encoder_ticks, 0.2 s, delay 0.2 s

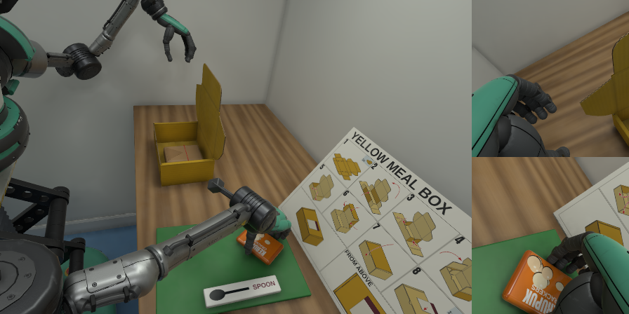R joints 97 63 -98 87 92 -42 -5, 611 -302 826, -1 -1 -100, 88 47 -1, 68, tips 15 5 124, 21 87 125, 4 88 125, -13 90 122, -28 87 109. L joints 66 48 -12 101 64 -102 24, 553 299 1073, -1 -21 -98, -100 8 0, 45, tips 15 -16 124, 21 -77 125, 4 -77 125, -13 -77 122, -27 -79 109. Torso joints 192. Base. Camera 337 -627 1350, 39 72 -58, 91 -38 13
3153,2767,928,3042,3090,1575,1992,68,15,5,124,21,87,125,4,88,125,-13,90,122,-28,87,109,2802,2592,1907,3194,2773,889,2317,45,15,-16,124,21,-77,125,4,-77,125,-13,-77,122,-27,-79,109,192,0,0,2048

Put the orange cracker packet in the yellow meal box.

3153,2767,928,3041,3090,1575,1992,52,15,15,124,21,82,125,4,86,124,-13,86,121,-28,84,109,2802,2592,1907,3194,2773,889,2317,45,16,-17,125,21,-76,125,4,-76,125,-13,-77,122,-27,-79,109,192,0,0,2048
